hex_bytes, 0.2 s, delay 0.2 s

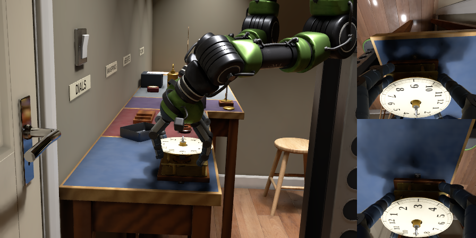R 19 286 1010, 0 97 -24, 99 3 10, 73, tips 0 -45 145, 12 45 147, -12 45 146. L 14 285 882, 1 97 24, -99 -3 16, 75, tips 0 46 146, 12 -45 147, -12 -47 146. Base. Camera 349, 1 23 97, 100 -3 0

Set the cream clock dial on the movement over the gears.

8028018078008008007048008008008008008008008008008017FF8078008008006A3800800800800800800800800800800800800
